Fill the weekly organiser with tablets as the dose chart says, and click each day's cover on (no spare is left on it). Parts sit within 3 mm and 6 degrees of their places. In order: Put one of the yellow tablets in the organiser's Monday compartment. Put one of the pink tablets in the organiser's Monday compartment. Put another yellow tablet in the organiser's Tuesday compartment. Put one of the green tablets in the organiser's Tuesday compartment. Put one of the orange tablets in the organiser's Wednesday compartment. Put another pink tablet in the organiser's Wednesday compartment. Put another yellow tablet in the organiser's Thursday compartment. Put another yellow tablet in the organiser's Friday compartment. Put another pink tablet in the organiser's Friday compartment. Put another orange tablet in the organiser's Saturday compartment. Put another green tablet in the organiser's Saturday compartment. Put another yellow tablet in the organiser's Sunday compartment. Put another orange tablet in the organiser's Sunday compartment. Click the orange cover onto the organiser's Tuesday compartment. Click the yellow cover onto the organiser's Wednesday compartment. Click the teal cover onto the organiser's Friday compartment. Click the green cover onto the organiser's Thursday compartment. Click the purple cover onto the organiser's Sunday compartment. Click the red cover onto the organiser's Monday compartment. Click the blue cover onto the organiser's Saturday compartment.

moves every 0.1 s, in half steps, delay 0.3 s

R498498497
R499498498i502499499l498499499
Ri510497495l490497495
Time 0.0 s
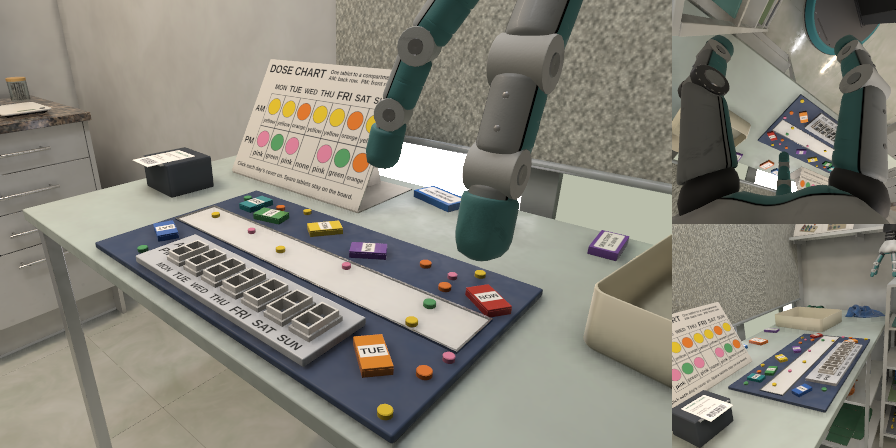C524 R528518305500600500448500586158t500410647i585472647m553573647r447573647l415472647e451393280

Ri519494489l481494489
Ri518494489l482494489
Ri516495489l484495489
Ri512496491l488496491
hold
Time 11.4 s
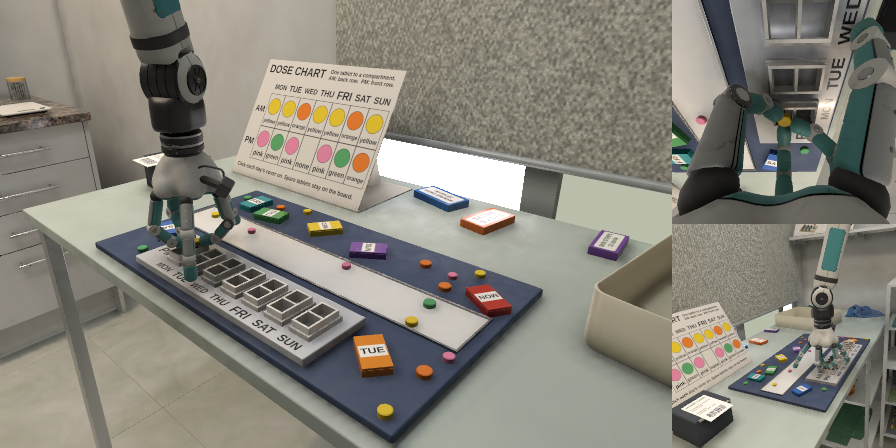C524 R445586426500600500401500512013t500485632i598468640m509512632r492511632l402468640e432428392

R499494498t500497500m502503500r498503500
R499490498t500493500i506498497m504506500r496506500l495498496
R504480505t500490500i509497494m506508500r494509500l490497493
R513472517500498500500t500490501i511497492m506508501r494508501l489496492
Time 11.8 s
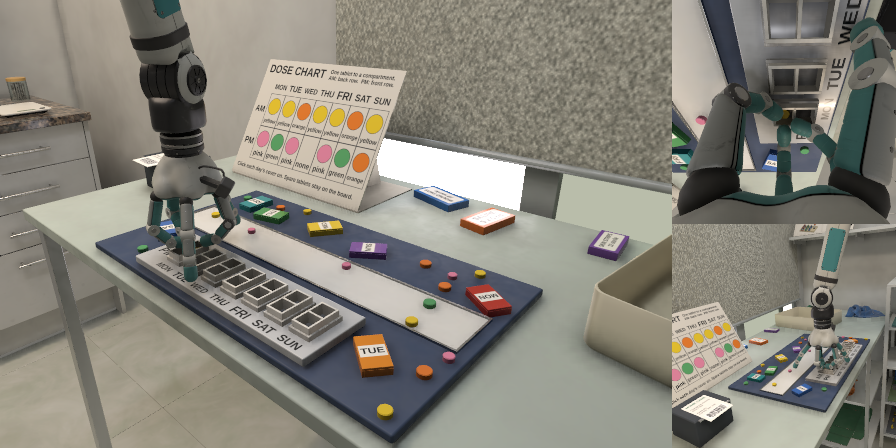C524 R445586426500600500401500512017t500484632i598468640m510514632r491513632l402468640e432428392

R528476541500490500500t500494500i509497493m504505501l491497493
R541486564500482500500t500497500l495498495
R549494578500476500500i504499497l497499497
R552498581500474500500r499501500l496499496
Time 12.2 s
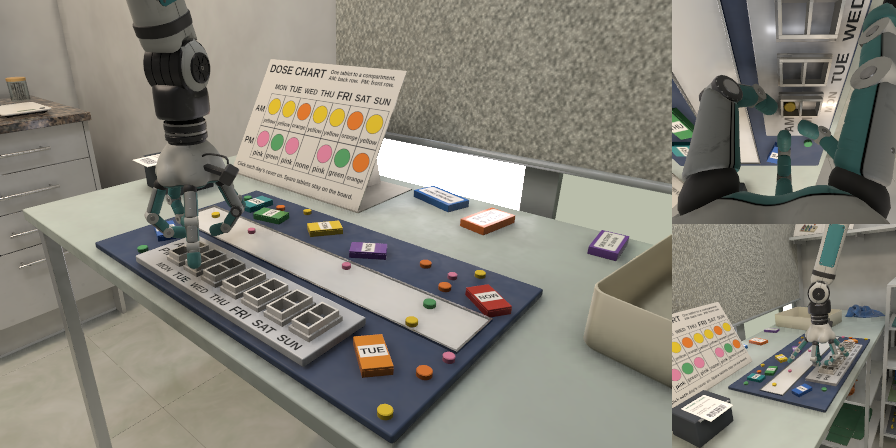C524 R448581431500600500400500509038t500473633i609465633m516522632r485522632l390464632e433426391

R547510572500476500500i501500499l496499496
R537524559500482500500
R524530534l496499496
R509528512502498499500i502499498l496499496
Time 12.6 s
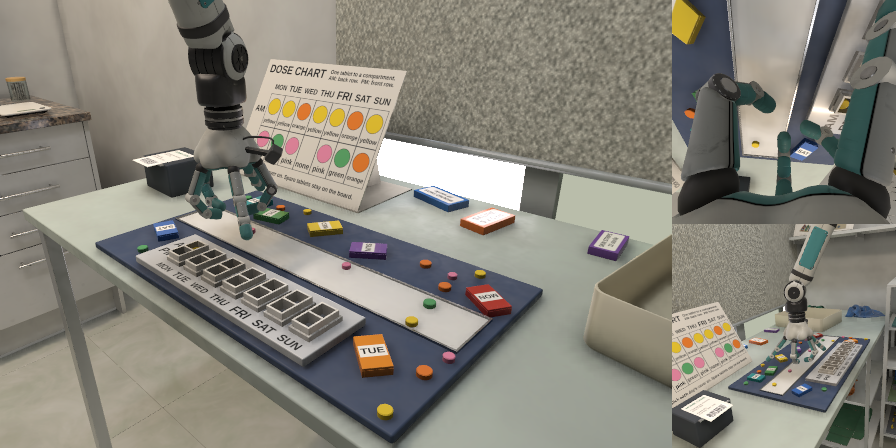C524 R459582449500600499400500490041t500471632i612464630m517523632r483523633l390464632e437435395

R500516500
hold
hold
R501498497
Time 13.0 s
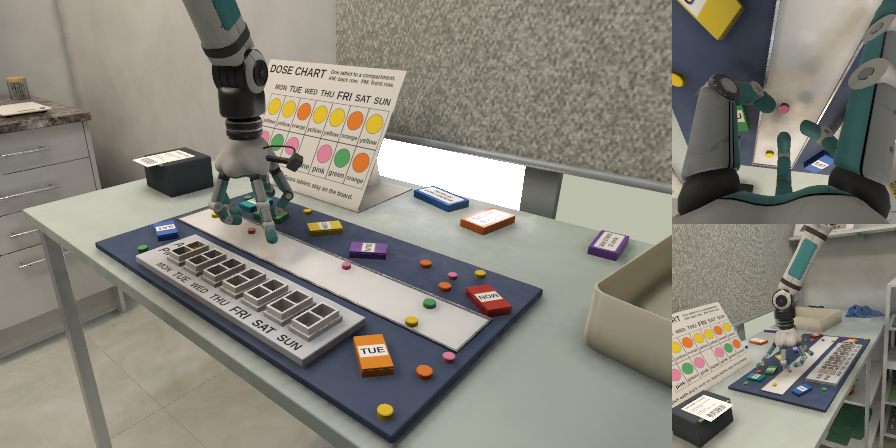C524 R462588454500600499401499487041t500471632i612464630m517523632r483523633l389464631e438443398

hold
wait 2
R501514497t500504500m498497500r502497500l498499498
R501530497t500505500m497496500r503496500
R500530496t500505500r503496500
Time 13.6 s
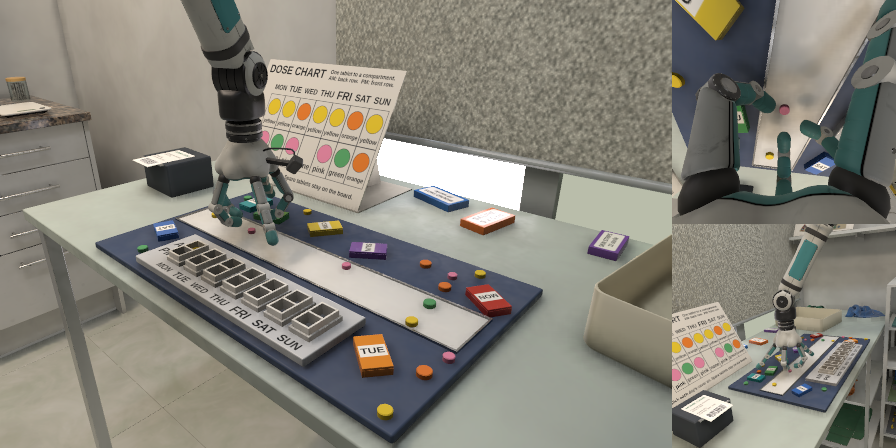C524 R462588454500600500401500487041t500471632i613463629m517523632r483523633l389464631e438443398

R500520496t500504500m497496500r503496500
Rt500504500m497496500r503496500
Rt500503501r503496501
Rt500503501m497496501r503496501
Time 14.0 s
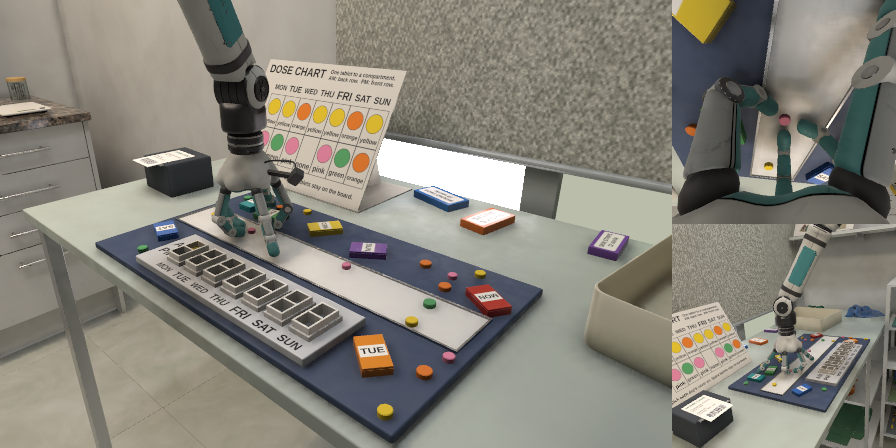C524 R462594454500600500401500487030t500477632i613463629m514519632r486519632l389464631e439447400

Rt500504501r503496501
Rt500504500m497496500r503496500
R499504496t500504500m497496500r503496500
Rt500504500m497496500r503496500
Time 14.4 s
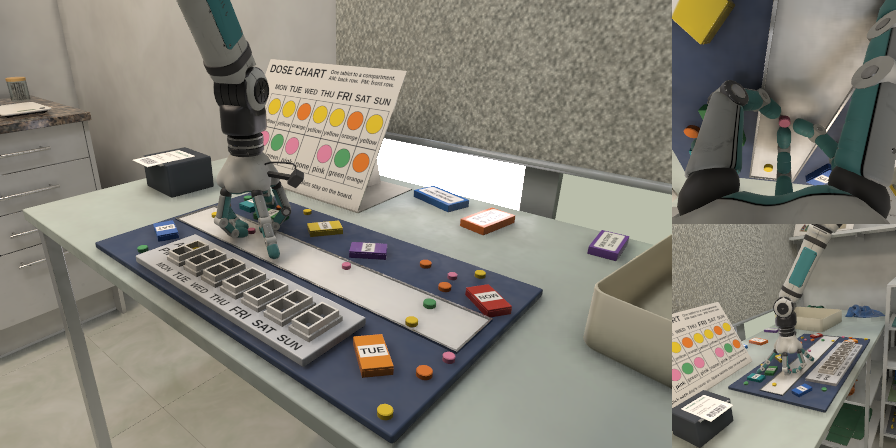C524 R462594454500600500401500487019t500482632i613463629m510514632r490514632l389464631e439448400

Rt500504501m498497501r502497501
Rt500499500m500501500r499500500
Rt500501498i497501502m499499498r501499498l501500501
R500502496i495502505l503501503
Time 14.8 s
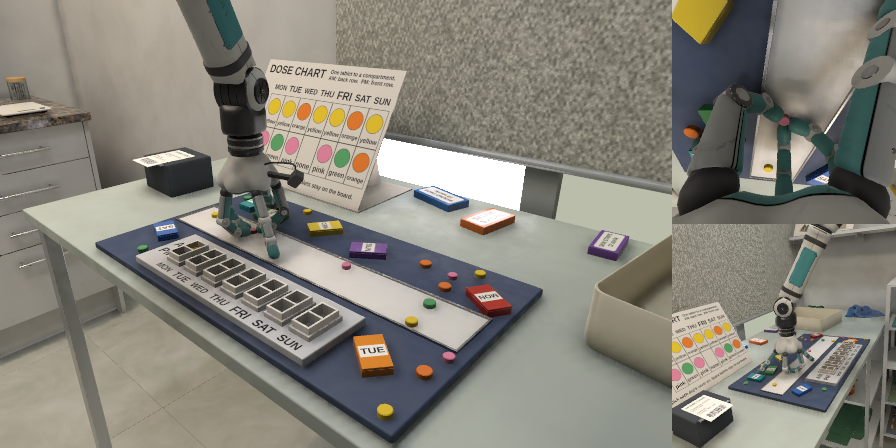C524 R462594454500600500401500487010t500486632i613463629m508511632r493510632l389464631e439448400

R500494496t500502499i494502505l504502504
R499482496i496501503m499499500r501499500l504502504
R499468498
R497456493i495502504l503501502
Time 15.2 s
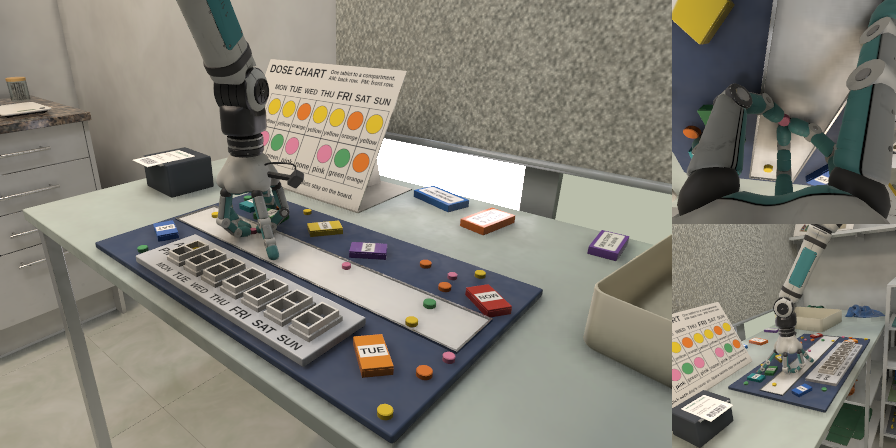C524 R462594453500600500401500487010t500486631i609465633m508511631r493510631l391465633e439447399

R487446477i495502504m499498499
R473442457l502500501
R456460435l504501502
R446484420l505501503
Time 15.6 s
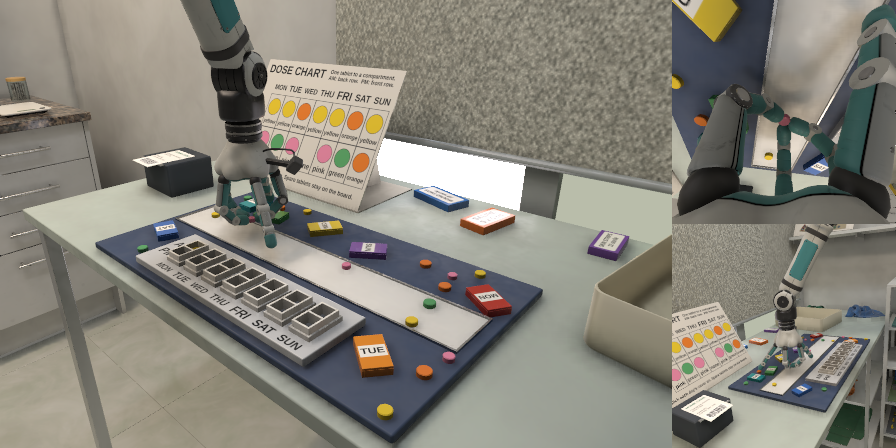C524 R461585452500600500401500487011t500486631i603467638m508511632r493510632l396466637e438439397

R444496414l505502503
R447498415
R449506421
R455516432
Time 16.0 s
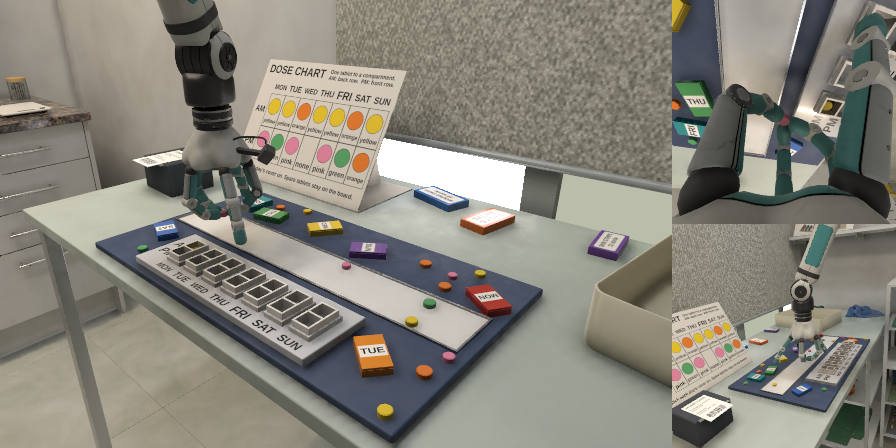C524 R450580436500600500401500487010t500486632i601467639m508511632r493510632l400468639e433427391

R473526457
R488528481
R497518493
hold
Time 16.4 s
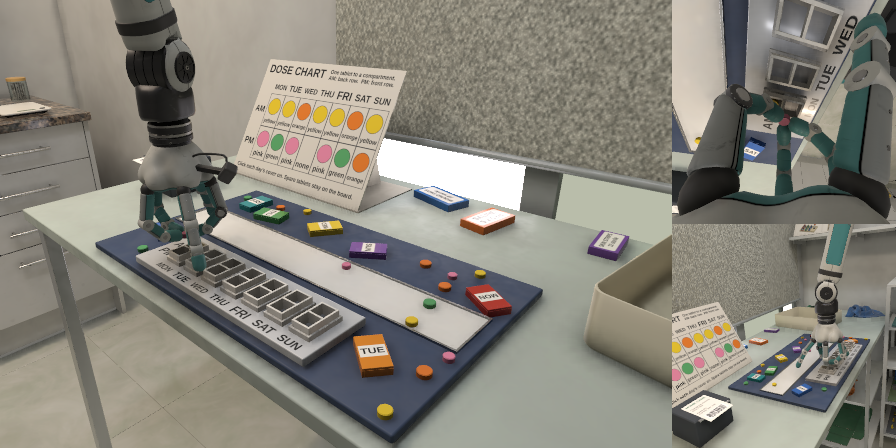C524 R441583422500600500401500487010t500486632i601467639m508511632r493510632l402468640e430424390

hold
hold
hold
hold
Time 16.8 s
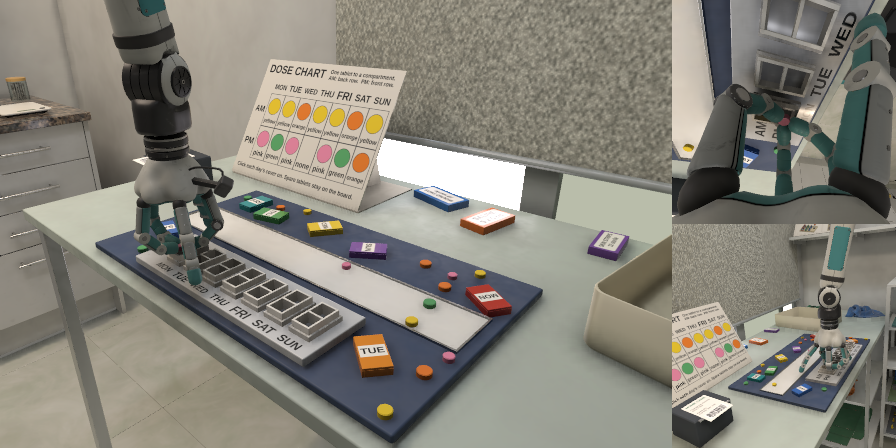C524 R441586422500600500401500487010t500486632i601467639m508511632r493510632l402468640e430426391

Rt500501500m499499499r501499499
R499500496t500501500m500499500r500499500
Rt500499500m500501500r500501500
Rm501501500r499501500
Rt500498500m501501500r499502500
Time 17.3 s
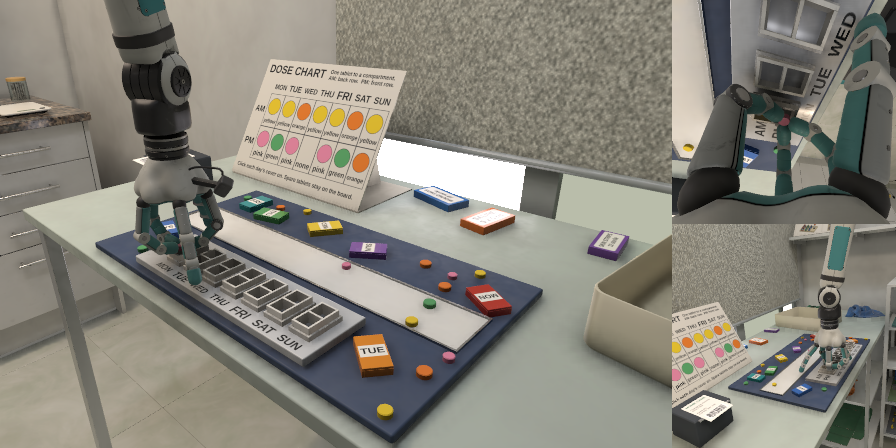C524 R441586421500600500401500487011t500486632i601467639m508511632r492510632l402468640e430426392

Rt500498500m501501500
R501494497t500495500i501500499m503504500r497504500l499500499
R500490500t500492500i506498495m505507500r494508500l492497495
R500480511t500489500i509497493m507510500r493510500l489496492
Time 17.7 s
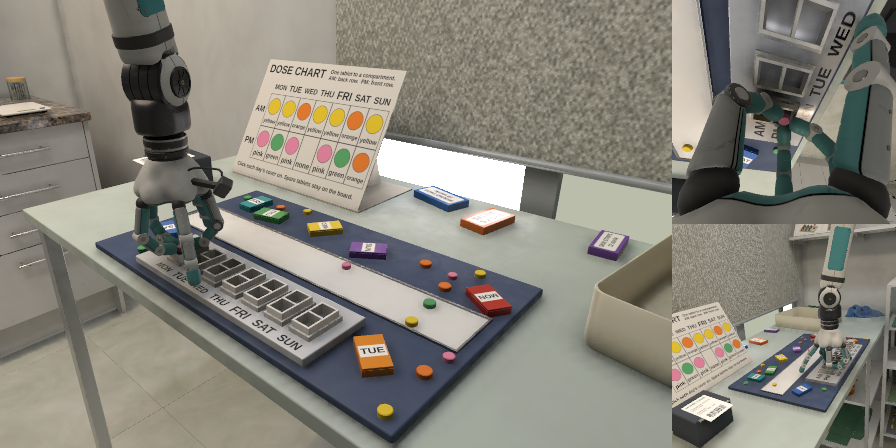C524 R441586421500600500401500487014t500484632i601467639m509512632r492512632l402468640e430426392

R500470528i509497493r494508500l489496492
R502474561i507498494l493498494
R502486589l495498496
R501496604
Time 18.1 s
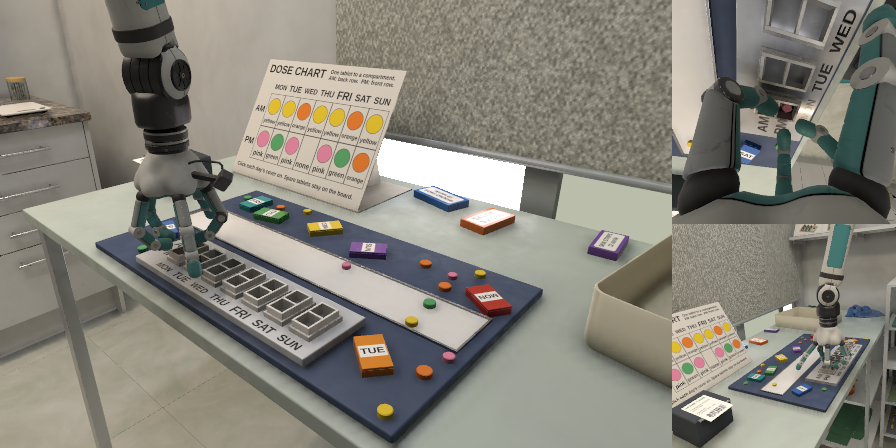C524 R441582425500600500401500487036t500473632i609465633m515521632r485520632l392465634e429424390

R501498609i503499497
R502498608
R502498606
R502508600
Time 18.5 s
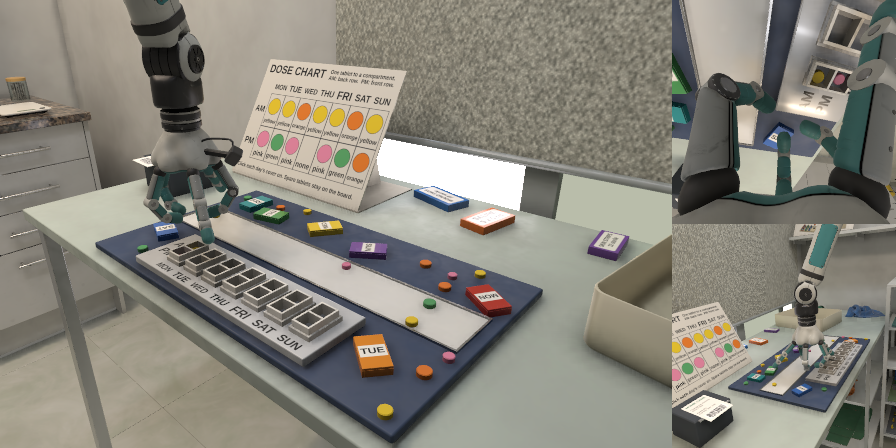C524 R441581447500600499401500487040t500472632i610465632m516522632r484522632l387463629e427431396

R502518589
R502528555
R501532519
R500520500
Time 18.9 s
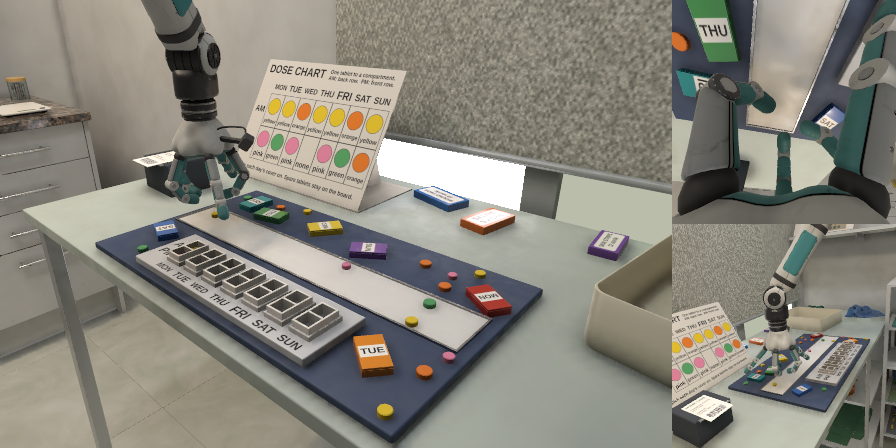C524 R441583470500600499401500487040t500472632i611464631m516523632r484523632l387463629e426445403

hold
hold
hold
hold
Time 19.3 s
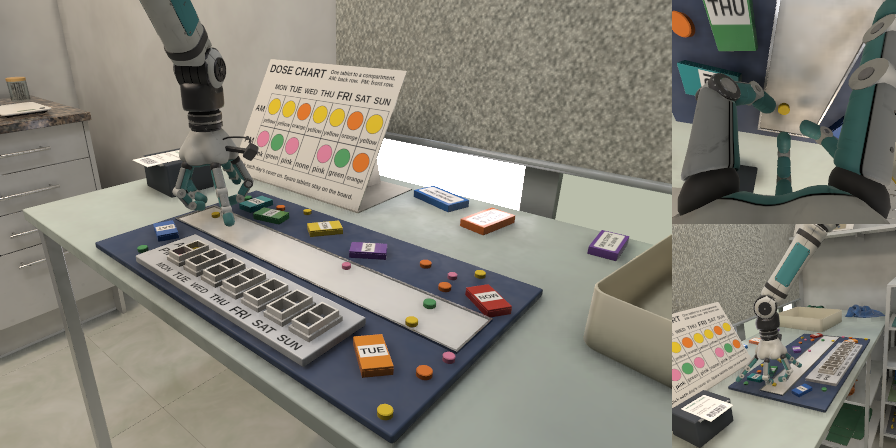C524 R442588473500600500401500487040t500472632i611464631m516523632r483523632l387463629e426450405

R501516497t500503500i501499498m498497500r502498500
R501532497t500505500m497496500r503496500
R501530497
R499518498502500499500t500504500m497496500r503496500
R499508496t500504500m497496500r503496500
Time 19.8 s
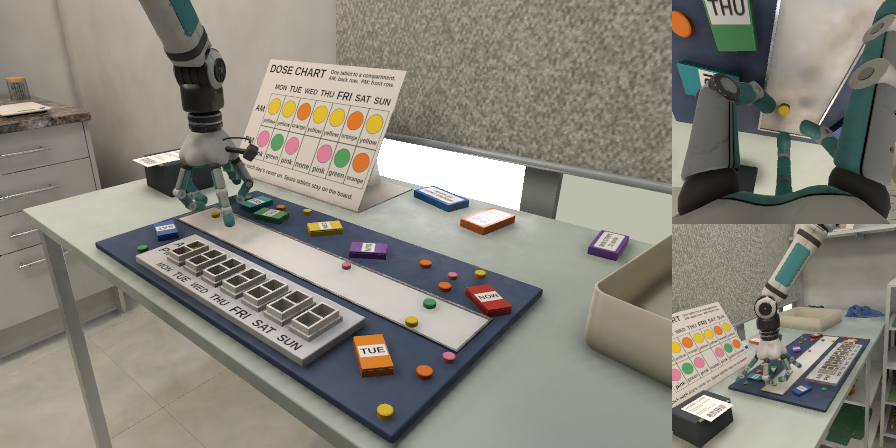C524 R442591473500600500401500487037t500473632i610464631m516521632r484522632l387463629e426453406

Rt500503501m497496500
Rt500503501m497497501r503497501
Rt500504501m498497501r502497501
Rt500504501m498497501r502496501
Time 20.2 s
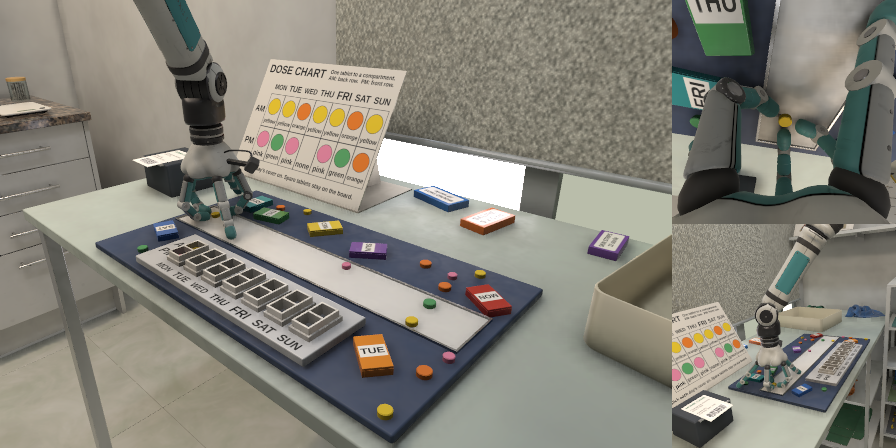C524 R442594473500600500401500487026t500479632i609464633m512516632r488517632l387463629e426455406

Rt500504500m497496500r502496500
Rt500505500m497496500r503496500
Rt500505500m497496500r503496500
Rt500500499m500500499r501500500
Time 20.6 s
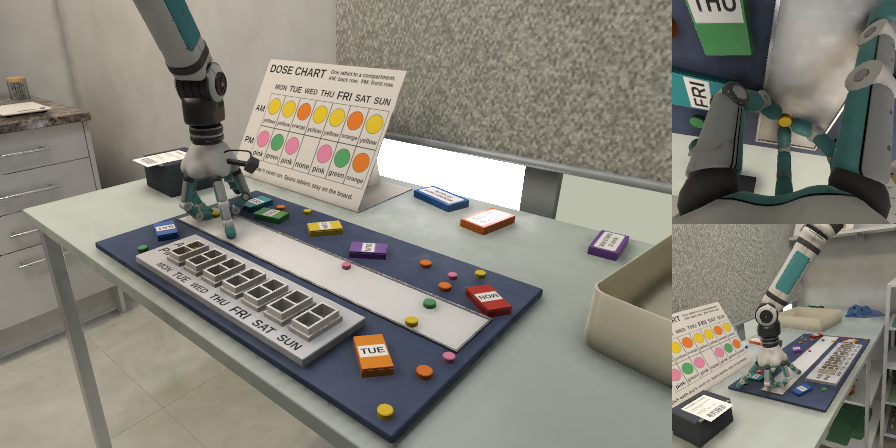C524 R442594473500600500401500487016t500484632i609464633m509513632r491513632l387463629e426455406

Rt500501498i501500499m499499498r501499498l502501502
Ri499501501l505502504
R500494494i498501502l506502505
R500482494i497501503l506502505
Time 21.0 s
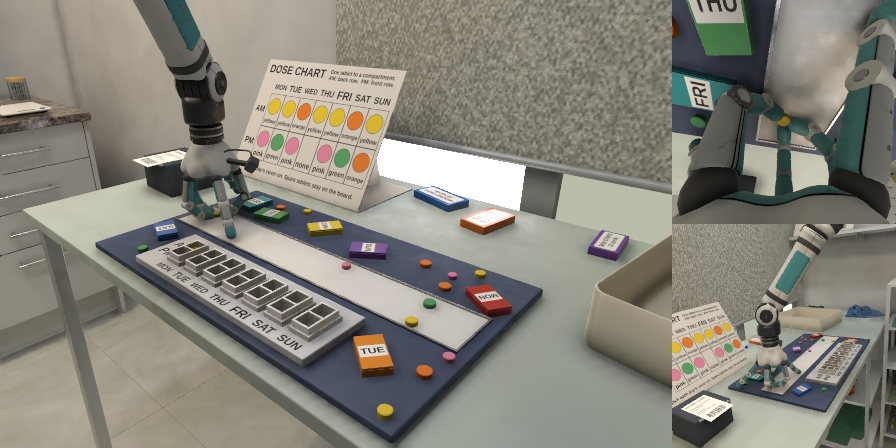C524 R442594473500600500401500487012t500485632i609464633m508511632r492511633l388463629e426455406

R500466496l506502505
R501454491i498501501l506502505
R506444466500502500500
R513442439500506500500i498501501
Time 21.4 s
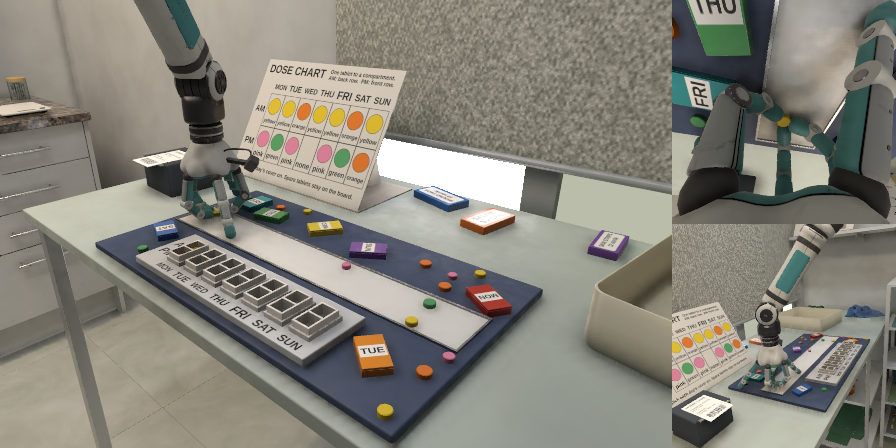C524 R442592472500600500401500487012t500485632i606465635m508511632r492511632l394465635e426452405

R519462414500512500500i495502503l501500500
R519486399500516500500i494502504l499500499
R522496393498516501500l500500499
R524498393498516501500l502501501
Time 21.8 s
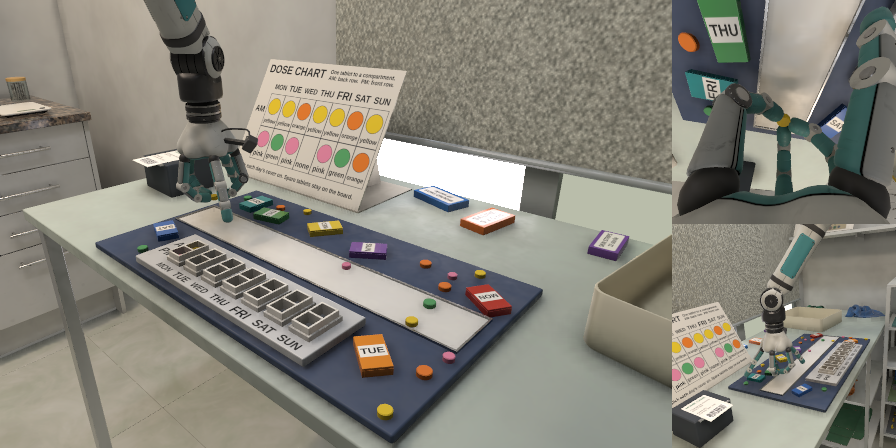C524 R444581464500600501401500490012t500485632i603466637m508511632r492511632l399467639e427437399

R524500393500518500500l504501502
R524500393500518500500
R521506398500514500500
R520514411498510501500
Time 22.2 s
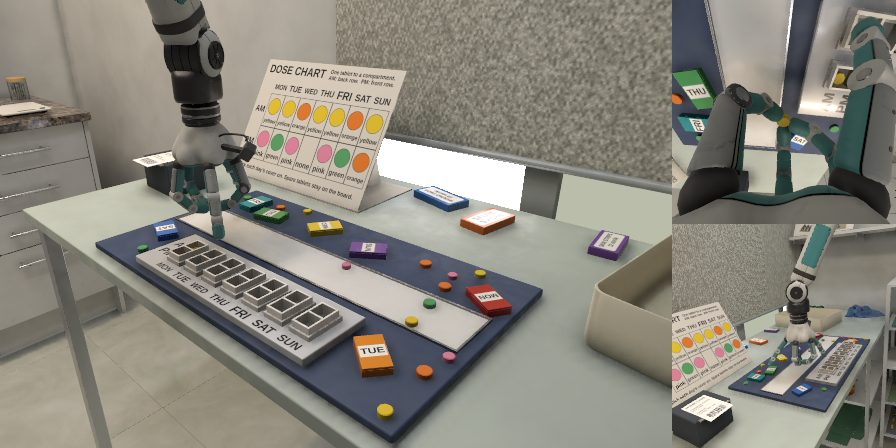C524 R449580440500600501400500503012t500485632i598468640m508511632r492511632l400468639e432427392

R512524442
R505528473
R501518491499500498500
hold
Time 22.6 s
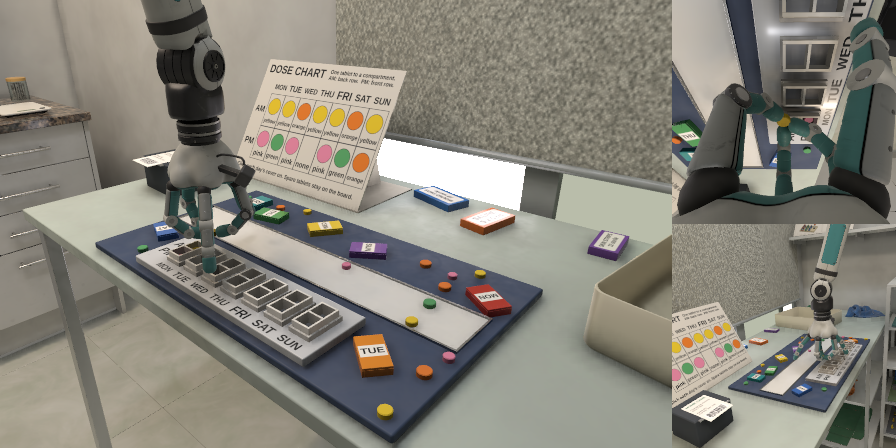C524 R453582420500600500401499513012t500485632i598468640m508511632r492511632l402468640e438425387

R499498496
hold
hold
hold
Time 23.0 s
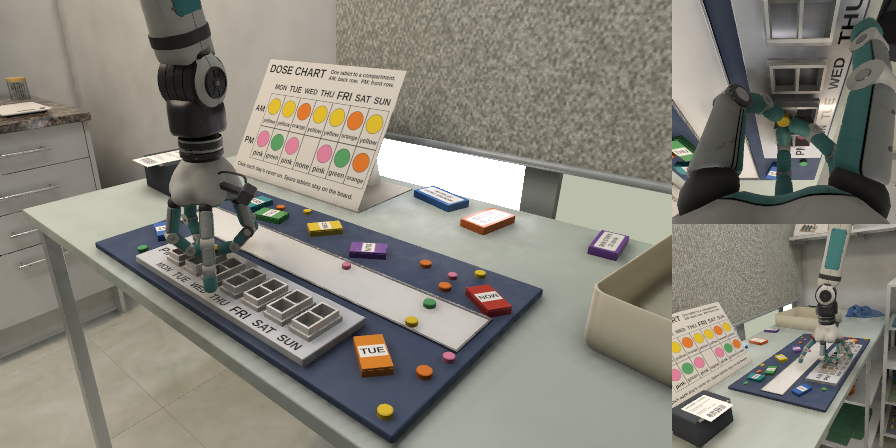C524 R454586419500600500401500513012t500485632i598468640m508511632r492511632l402468640e439427388

R499500496t500501500m500499500r500499500
Rt500501500m500499500r500499500
R499500496t500499500m500501500r500501500
Rm500501500r500501500
Rt500498499m501501499r499502499
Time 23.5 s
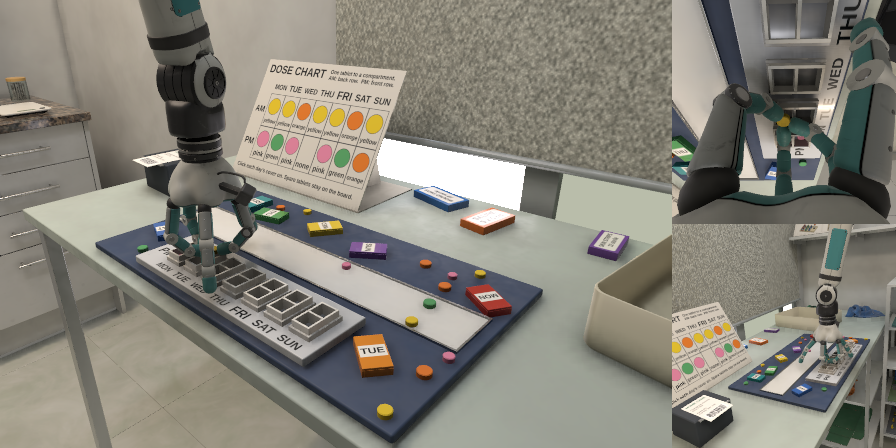C524 R453586418500600500401500513013t500485632i598468640m508511632r491511632l402468640e439427388

Rm501501500
R499494498t500495500i501500499m503504500r497504500l499500499
R499490498t500492501i508498495m506508501r495507501l492498495
R500480506t500489501i510497493m507510501r493509501l489496492
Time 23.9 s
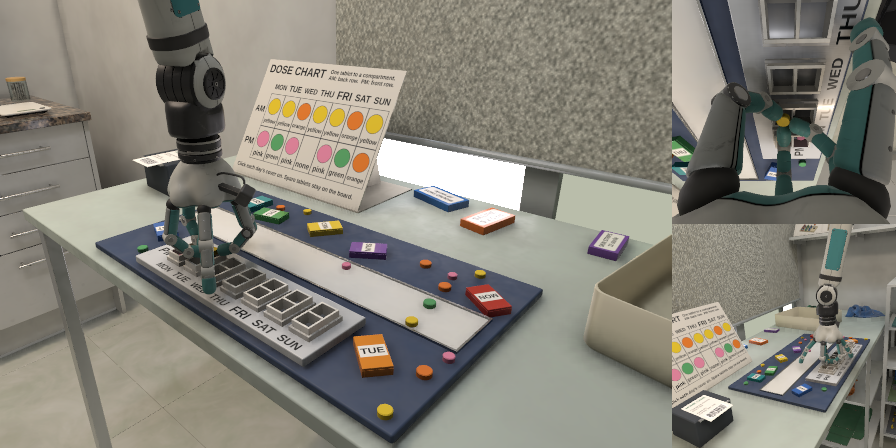C524 R453586418500600500401500513016t500483632i598468640m509512632r491513631l402468640e439427389

R500472522500498500500i510496492l489496492
R500476551500492500500t500496500i508497493l492498494
R501486577500486500500l495499496
R501494592500480500500m501501500
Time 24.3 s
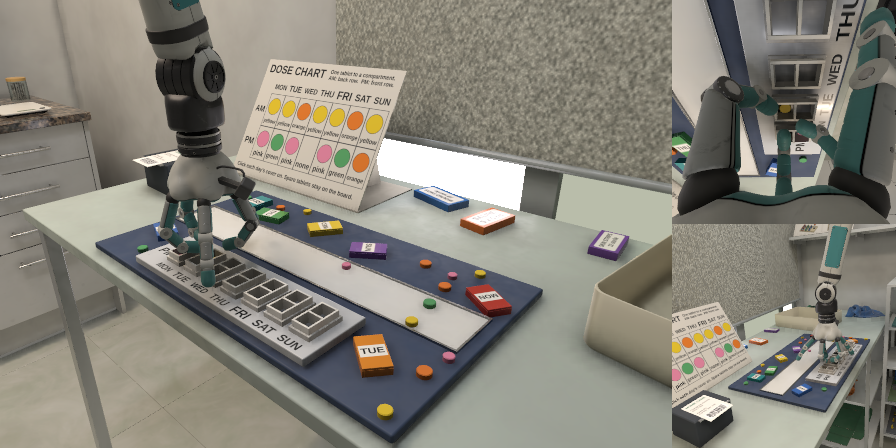C524 R453583421500600500401500512037t500473633i607466634m515521633r485521632l393465634e437425387

R500496596500476500500r500501500l498499498
R498496597501474502500i501500499
R499496599503472501500
R499498599502472499500
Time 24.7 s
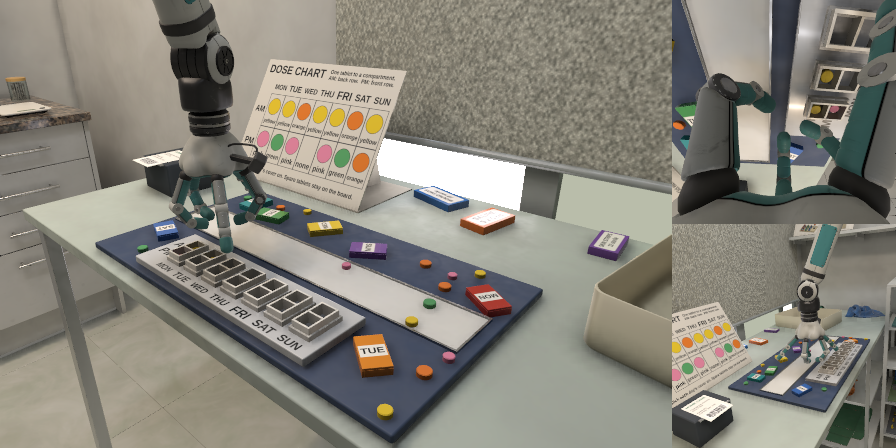C524 R453581440500600499400500498041t500472633i612464630m517523633r483523632l388464630e434430393

R501498598502474499500
R499498599502474499500
R501498598502474499500
R498498597500474500500
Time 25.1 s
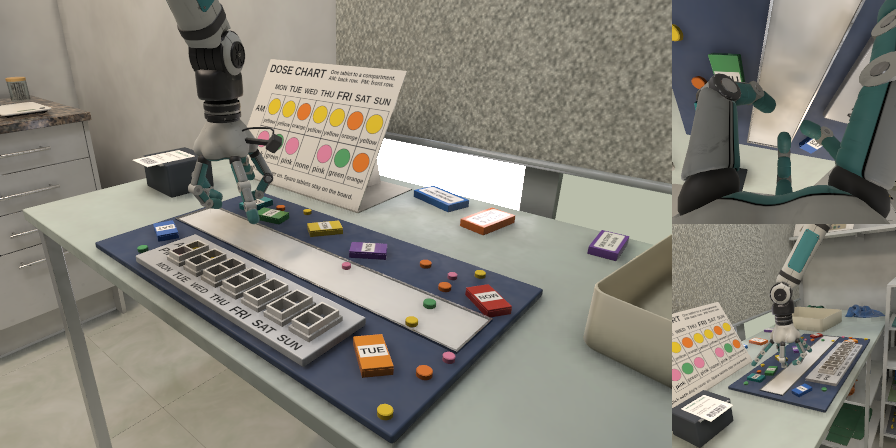C524 R453581463500600500403500477041t500472633i612464629m517523633r484523632l387463629e432441399

R499498594501474502500
R501508581503482501500
R500520566504490499500
R500526545
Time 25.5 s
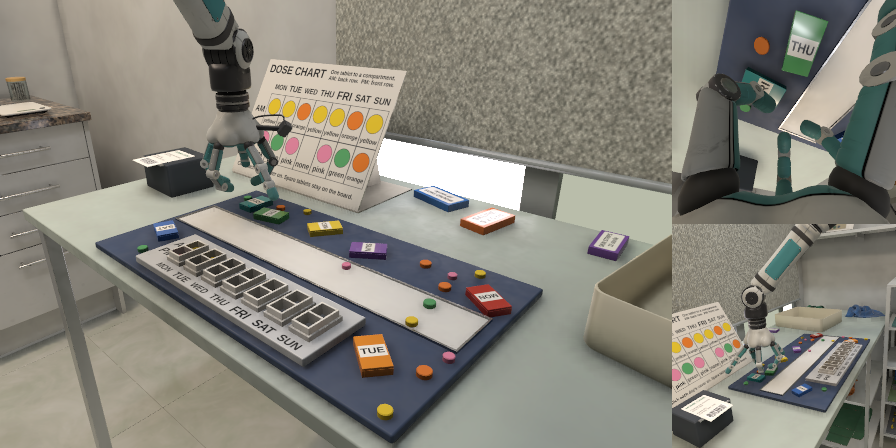C524 R453581485500600499409499458041t500472633i612464629m517523633r484523632l387463629e430458406

R501528519
R501522502
hold
hold
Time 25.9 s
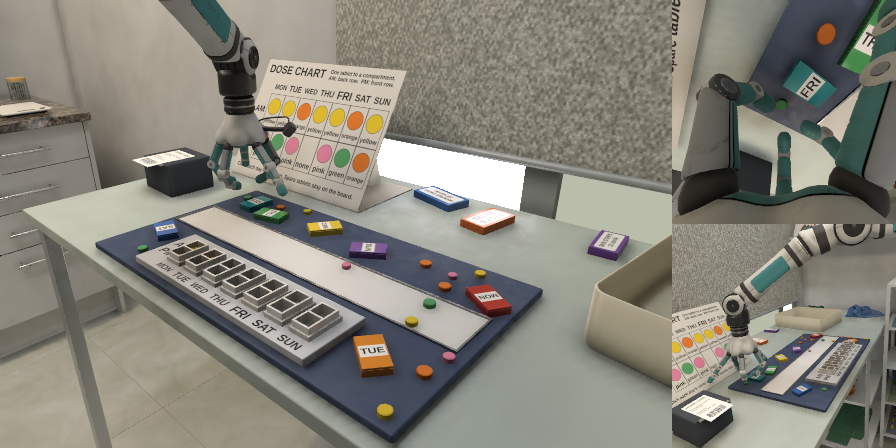C524 R453587496500600500411500453041t500472633i612464629m517523633r484523632l387463629e429476408

R499496498
hold
hold
hold
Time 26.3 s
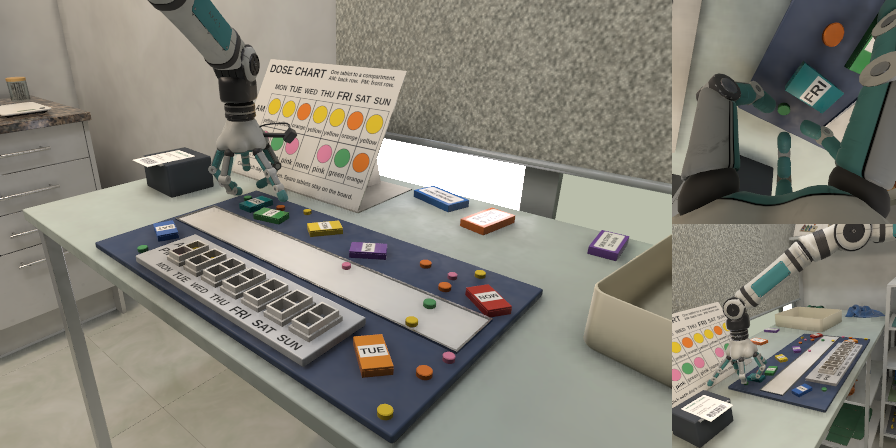C524 R453588496500600500411500454041t500472633i612464629m517523633r484523632l387463629e429477408

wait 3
R500496496
hold
hold
R499500496t500501500m500499500
R499514496t500504500m498497500r502497500
R499528496t500505500m497496500r503496500
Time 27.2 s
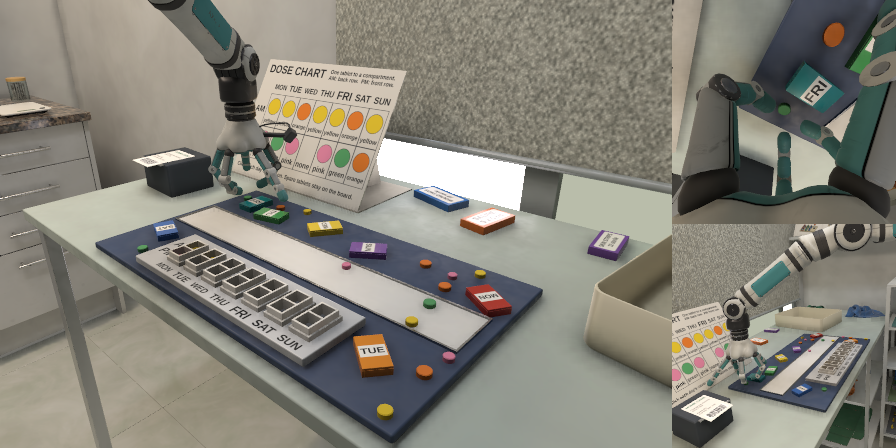C524 R453588496500600500411501454041t500472633i612464629m517523633r484523632l387463629e429477408

R501528497t500505500m497496500
R500520496t500504500m497496500r503496500
Rt500504500m497496500r503496500
Rt500504500m497496500r502496500
